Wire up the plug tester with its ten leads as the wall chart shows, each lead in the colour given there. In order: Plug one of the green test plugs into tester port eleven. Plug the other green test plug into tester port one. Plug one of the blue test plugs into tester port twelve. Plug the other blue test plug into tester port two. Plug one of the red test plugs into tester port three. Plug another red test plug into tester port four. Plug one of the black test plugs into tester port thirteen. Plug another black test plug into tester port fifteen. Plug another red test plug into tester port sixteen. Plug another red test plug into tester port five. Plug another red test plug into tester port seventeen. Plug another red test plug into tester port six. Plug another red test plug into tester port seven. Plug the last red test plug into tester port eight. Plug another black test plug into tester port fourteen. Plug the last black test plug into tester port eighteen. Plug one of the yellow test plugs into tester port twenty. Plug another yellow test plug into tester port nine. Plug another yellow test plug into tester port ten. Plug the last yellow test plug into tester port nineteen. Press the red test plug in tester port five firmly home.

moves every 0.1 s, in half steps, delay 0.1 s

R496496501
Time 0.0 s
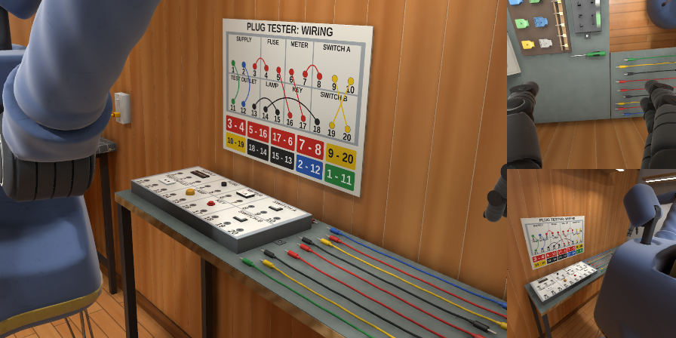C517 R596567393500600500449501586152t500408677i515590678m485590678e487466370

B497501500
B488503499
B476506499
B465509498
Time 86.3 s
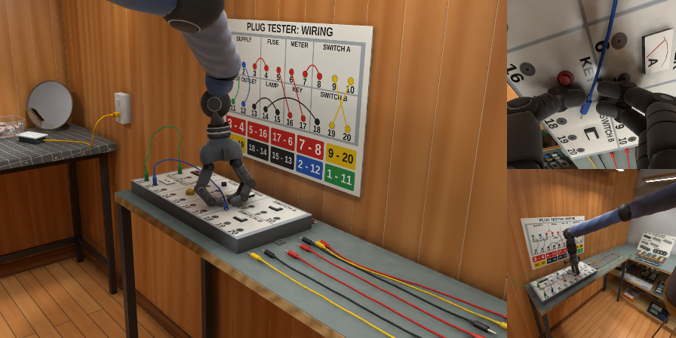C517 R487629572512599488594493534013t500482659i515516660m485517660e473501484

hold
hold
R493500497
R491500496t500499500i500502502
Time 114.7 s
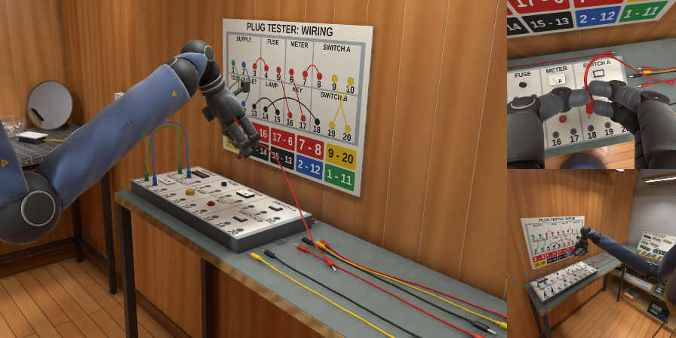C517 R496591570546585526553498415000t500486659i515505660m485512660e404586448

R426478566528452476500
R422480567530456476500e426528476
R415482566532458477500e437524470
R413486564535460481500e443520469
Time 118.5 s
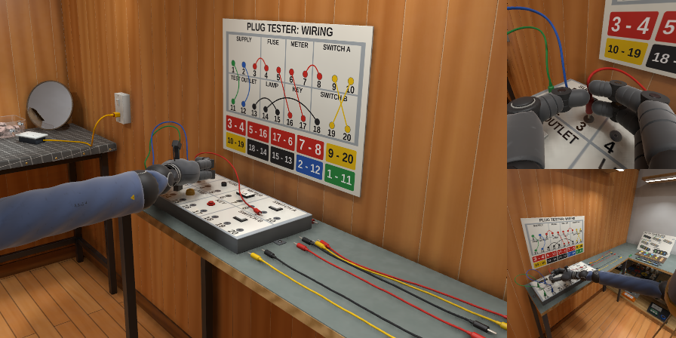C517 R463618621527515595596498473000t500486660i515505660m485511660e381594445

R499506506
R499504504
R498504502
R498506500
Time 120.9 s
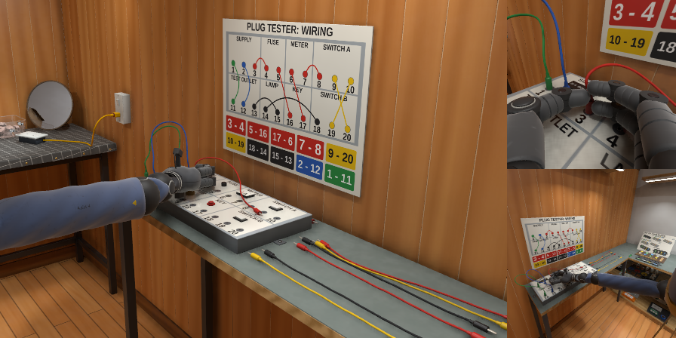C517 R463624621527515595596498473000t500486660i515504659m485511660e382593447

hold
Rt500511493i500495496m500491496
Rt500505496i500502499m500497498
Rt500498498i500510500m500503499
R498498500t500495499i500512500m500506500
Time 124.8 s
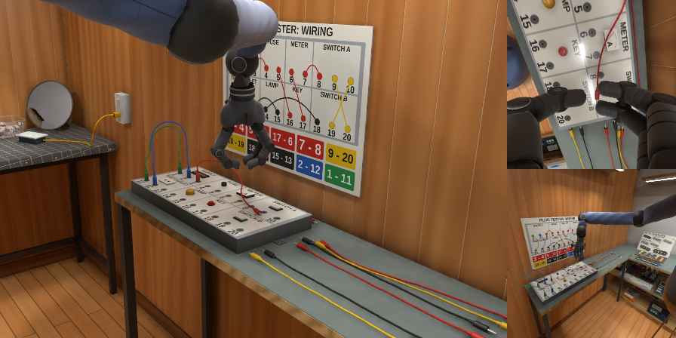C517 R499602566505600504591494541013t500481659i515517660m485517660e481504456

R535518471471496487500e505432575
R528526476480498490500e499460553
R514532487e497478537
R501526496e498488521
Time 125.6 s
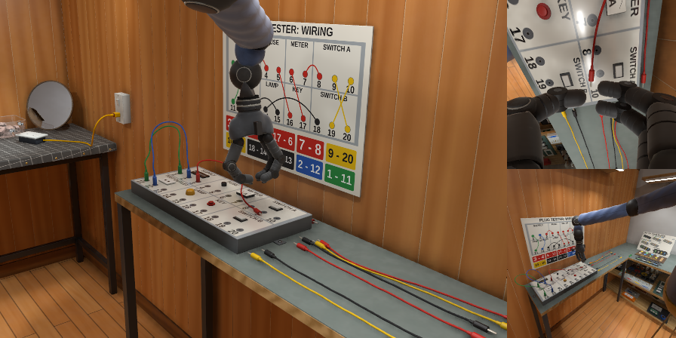C517 R506609560512599490590494544013t500481659i515517660m485517660e482492467

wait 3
R494496501
hold
hold
R498500500
R496512503e497496517
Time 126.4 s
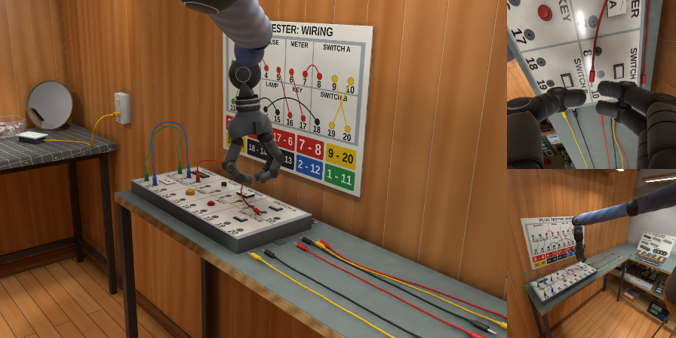C517 R505609560512599490590494544013t500481659i515517660m485517660e482492467

R495526507e496488529
R497546515498500498500e488486543
R497560517e482506551
R497562515e479524539
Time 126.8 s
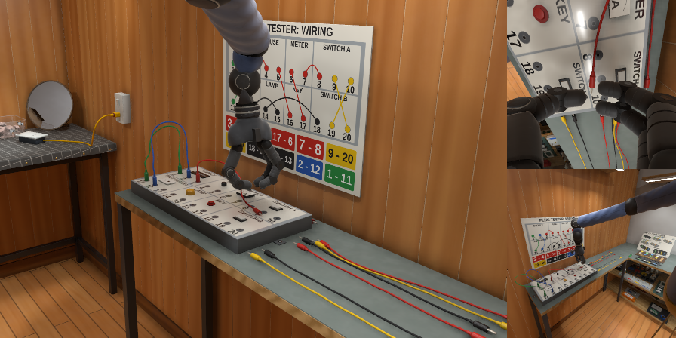C517 R505617562512599489590494544013t500481659i515517660m485517660e480491474

R498556509500498498500
R497542505
R496530499
R498514498
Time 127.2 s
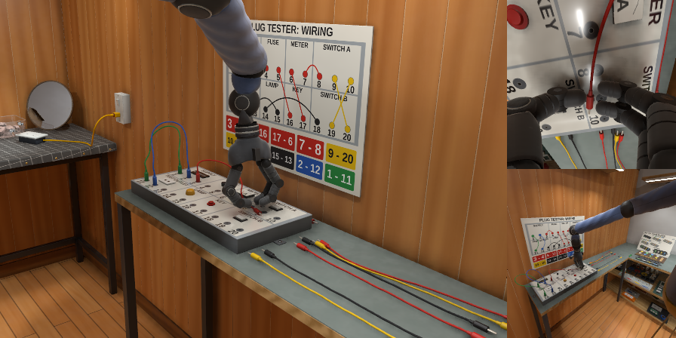C517 R505629564512599488589494544013t500481659i515517660m485517660e477496478

R498502500
Ri500500501
hold
Rt500504500i500497501m500496500
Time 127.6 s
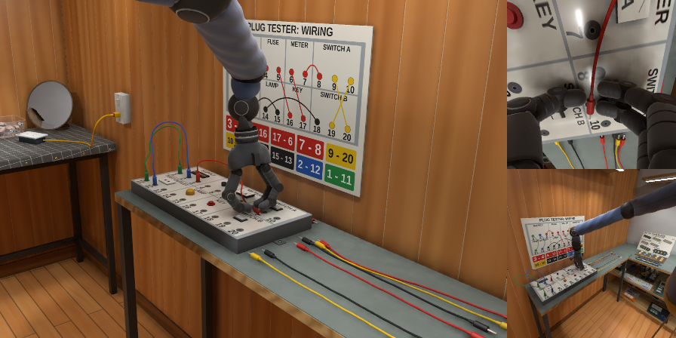C517 R505629564512599489589494544013t500481658i515516659m485517660e477496478

Rt500505500i500496501m500495500
Rm500495500
Rt500504500i500496501m500495500
Rt500498500i500496501m500501500
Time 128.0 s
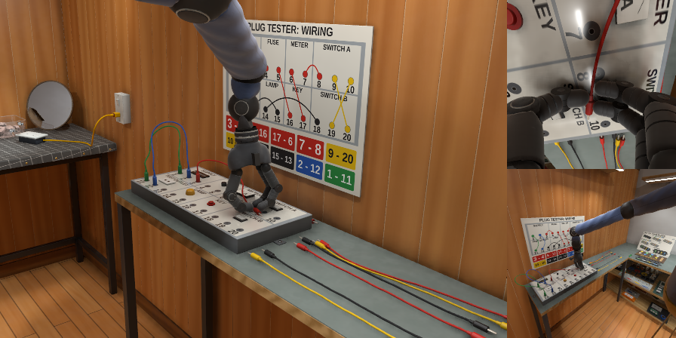C517 R505629564512599489589494544004t500486659i515512659m485512660e477496478

Rm500501500
Rt500501499i500501500m500498499
Rt500504499i500501500m500496499
hold
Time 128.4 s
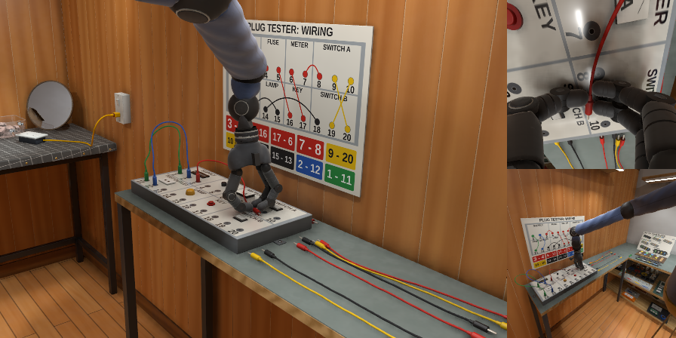C517 R505629564512599489589494544003t500485658i515511658m485512660e477496478

Rt500503499
R498498498
R498490498
R498480500
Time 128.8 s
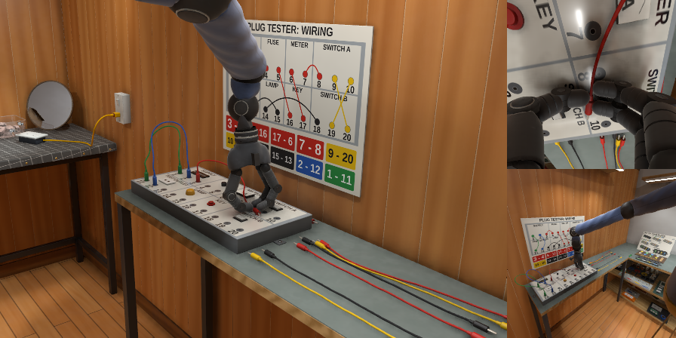C517 R505628564513599489589494544003t500486659i515511659m485512660e477496478

R498464500
R498452500
R498452500
R496460501
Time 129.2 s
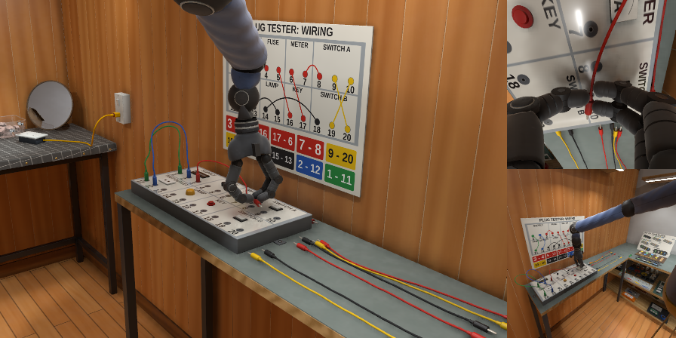C517 R505621564513599489589493544003t500486659i515511659m485512660e479492475

R496476501
hold
hold
hold
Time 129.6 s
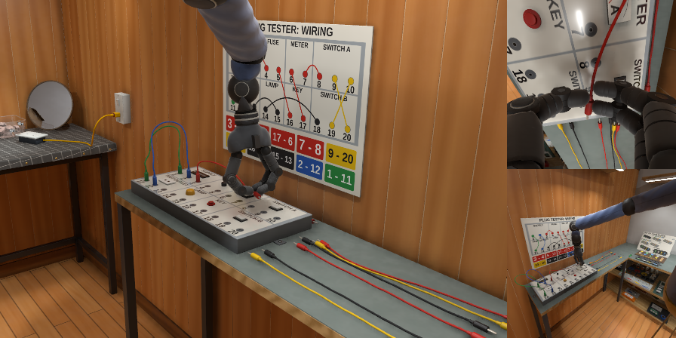C517 R505618564513599489589494544003t500486659i515511659m485512660e480491475

R489478506t500504498i500498499m500496498e500488508
R480458510502502502500t500506497i500497499m500495498e505478503
R478450511516504507500
R477456507531506514500i500497499m500494498
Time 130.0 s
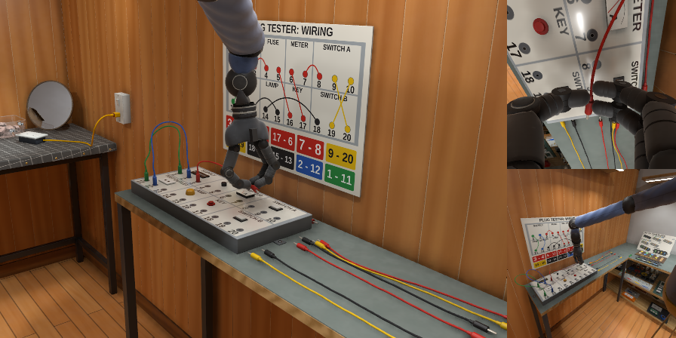C517 R502612566511599493590493543002t500487659i515510659m485512660e482487471

R478460502545508520500t500506496
R474464503549510521500
R468470504551512520500m500494497e511542351
R463472509553512520500e499552355
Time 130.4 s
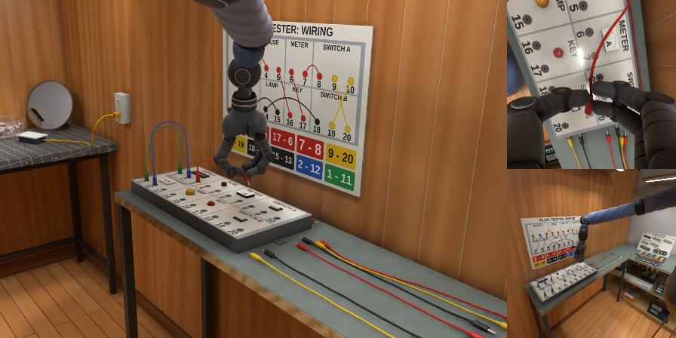C517 R497605568499597524594493534001t500487659i515509659m485511660e487492443

R459478510555512518500e487564354
R457482509554512516500e475572358
R456484507556514513500e465578366
R455486507556514513500e454584375
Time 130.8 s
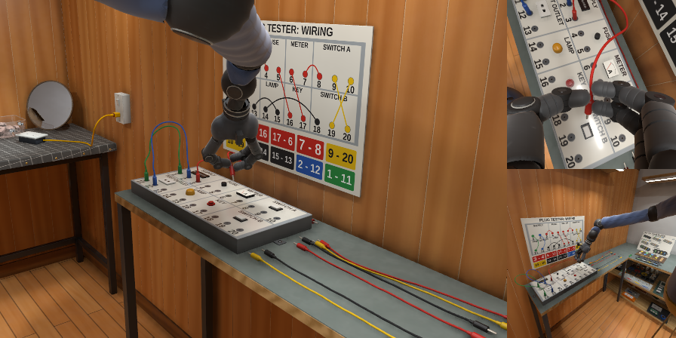C517 R488601570493581558597493523001t500487659i515509659m485511660e483504415

R451490510555516511500e445590389
R448492515556516507500e438594404
R443496520556520505500e431600422
R440502524556522503500e425606444
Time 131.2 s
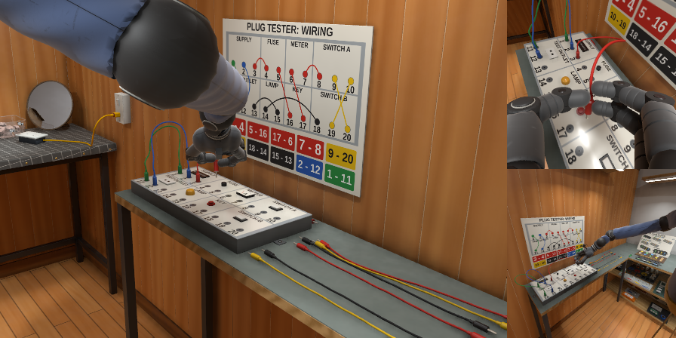C517 R476599575498551586600493507001t500487659i515509659m485511660e472522397

R435510533553524500500e425608472
R435520540548528496500e418618500
R444546548542532496500e406634531
R460572557536536495500e396642560
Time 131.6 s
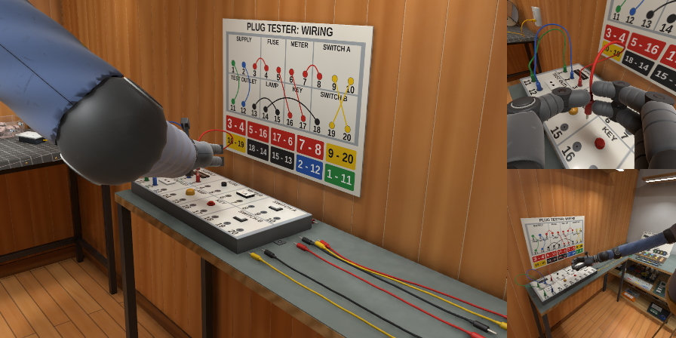C517 R466603583513526596599492489001t500487659i515509658m485511660e457545397

R486576572524528495500e415614586
R510562588511518496500e447576600
R523538595e474542603
R523520591e488522594
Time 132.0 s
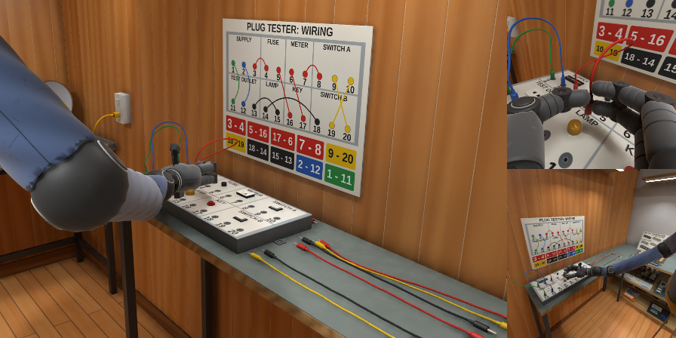C517 R468616602526515595596492475001t500487659i515509658m485511660e445561416

R519504572500504500500e497510574
R512500551
R503500526
hold
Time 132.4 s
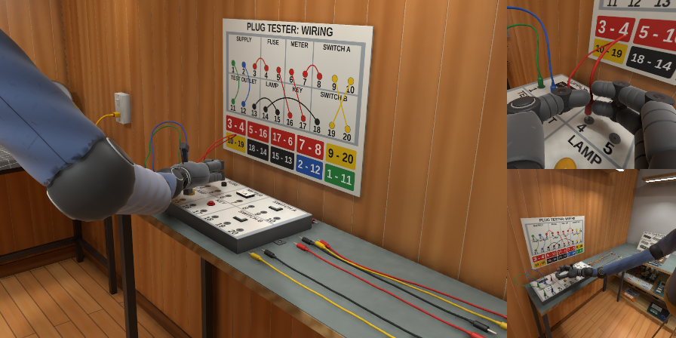C517 R471617611527515595596492474001t500487659i515509658m485511660e444563427

Rt500504498i500500501m500496499
Rt500503498
hold
hold
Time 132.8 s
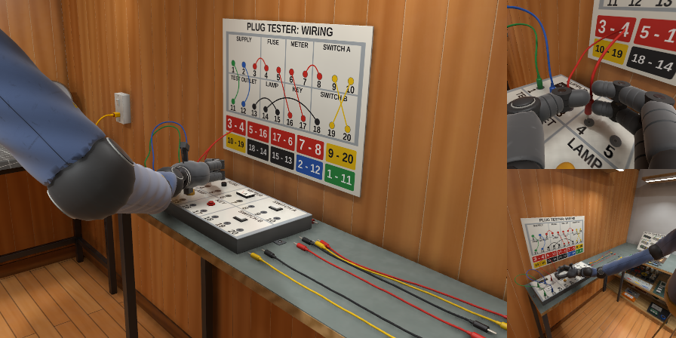C517 R470617611527515595596492474002t500486659i515510660m485511660e444563427

R498498502t500504498
hold
hold
R498498500
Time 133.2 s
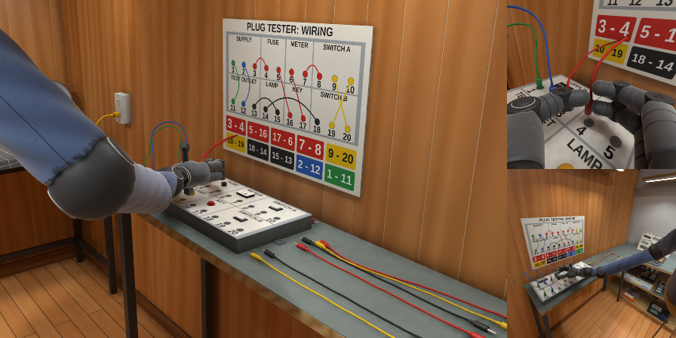C517 R471617612527515595596492474002t500486659i515510660m485511660e444563428

hold
hold
hold
R500500498498500498500
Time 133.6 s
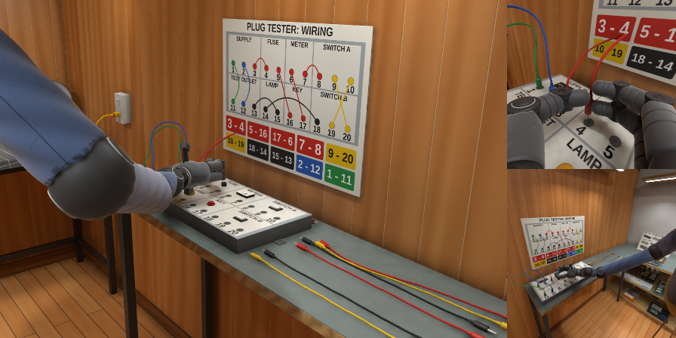C517 R471617612527515595596492474001t500486659i515510660m485511660e444563428

R501502496495500497500
R502504498
R501504504498500498500
R499504506
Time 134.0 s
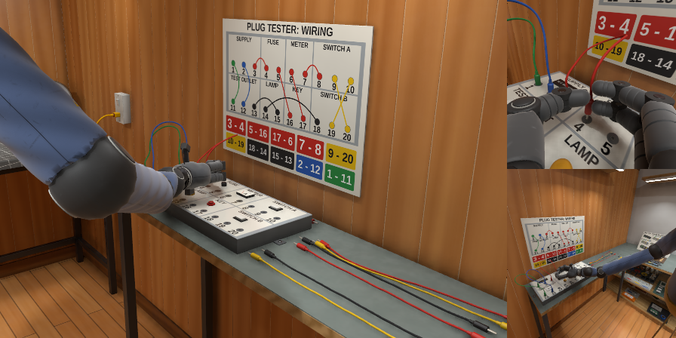C517 R472618611528517595596490474001t500486659i515510660m485511660e445563428

R499504506
R499504504
R498504500
R498506498
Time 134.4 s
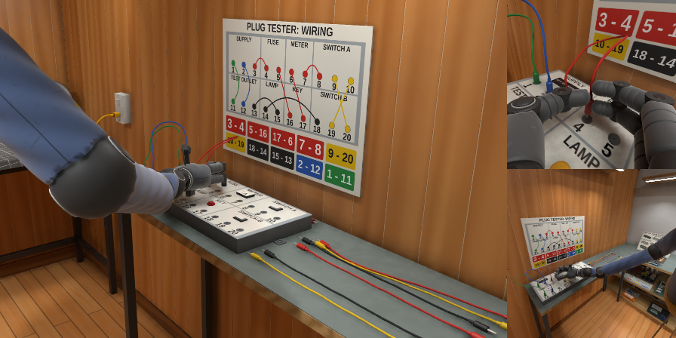C517 R472620612528517595596490474001t500486659i515510660m485511660e444563429

R498506498
hold
Ri500499499
Rt500505497i500498499m500495498
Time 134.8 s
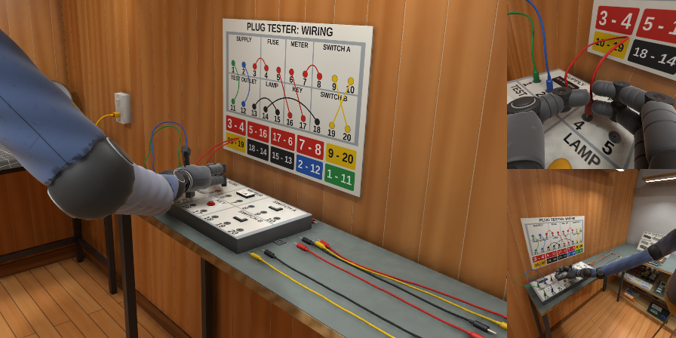C517 R472620612528517595596490474001t500486659i515510660m485511660e444563429

Rt500506497
Rt500506496i500497498m500494497
Rt500507496
Rm500493497
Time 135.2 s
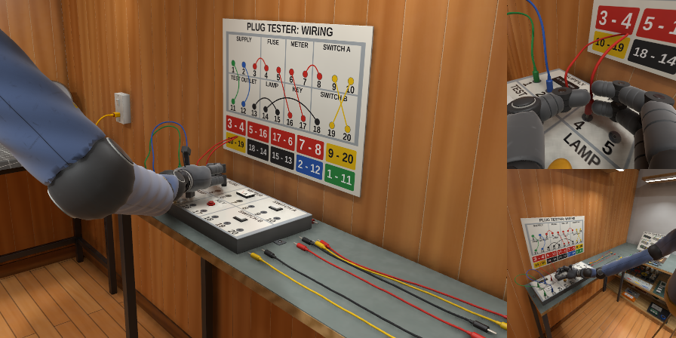C517 R472620612528517595596490474001t500487659i515509659m485511660e444563429

R498504500t500510494i500495498m500491496
R498508500t500511493i500494497m500490495
R498510498t500512493i500494497m500489495
R498514498
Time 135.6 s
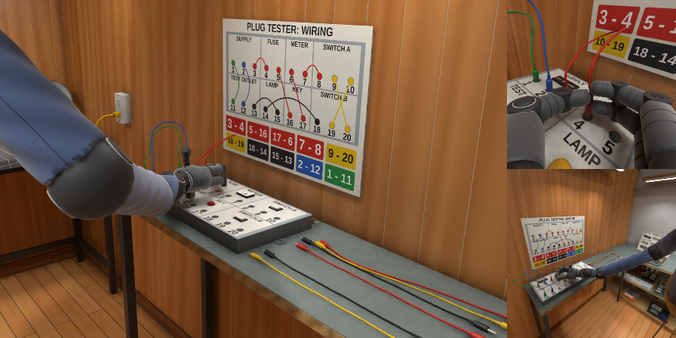C517 R472622612528517595596490474000t500488659i515507658m485511660e443564429

R498512500i500495497
R498514498e499500506
R498516498e499500506
R498520498e497502507
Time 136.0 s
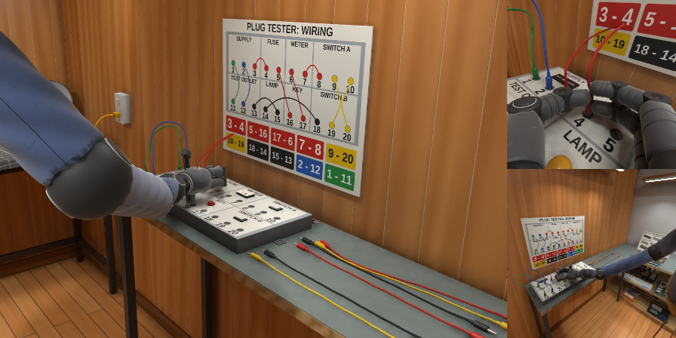C517 R472623612528517595596490474000t500488659i515507658m485511660e443564430

R498520498498500500500
hold
R498510498
R498502498
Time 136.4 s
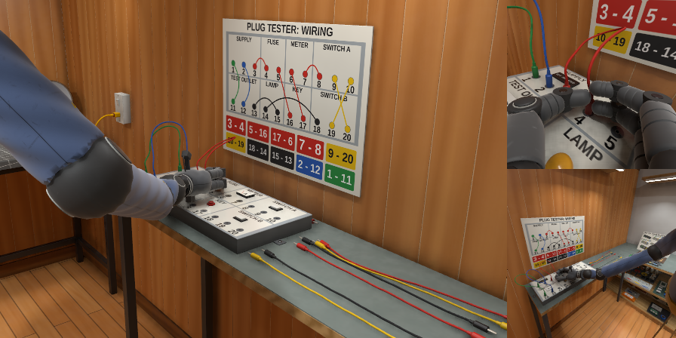C517 R472623612528517595596490474000t500488659i515507658m485511660e443564430

R498498498
hold
hold
hold
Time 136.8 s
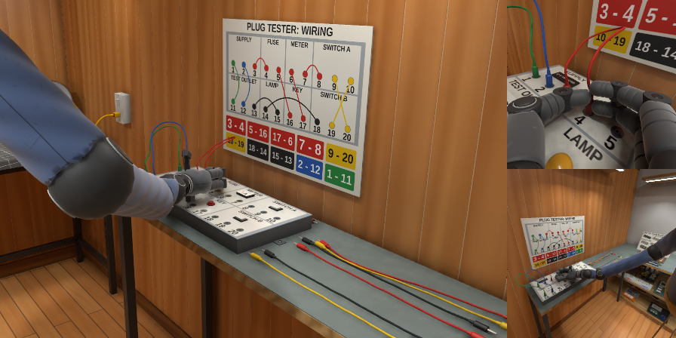C517 R472623612528518595596490474000t500488660i515507658m485511661e443564430

Rt500510493i500496498m500490495
Rt500504496i500502500m500496497
Rt500496499i500508501m500503499
Rt500494500i500510502m500506500
Rt500494499i500509501m500506500
Ri500505501
